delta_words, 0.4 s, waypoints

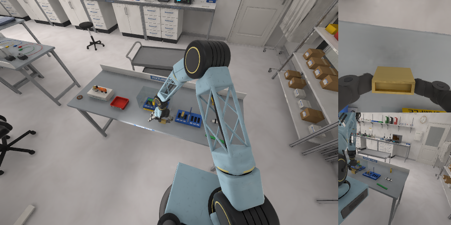R -55 897 571, -3 100 0, -97 -3 23, 49, tips 0 -39 166, 30 111 168, 0 33 162, -30 111 168. Base. Camera 963, 0 81 59, 100 0 0

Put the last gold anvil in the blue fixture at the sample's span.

R right 31 up 107 away 5 tipnear 1 cw 10 close 14t500517492i500488507m500480491r500488507 B500500500
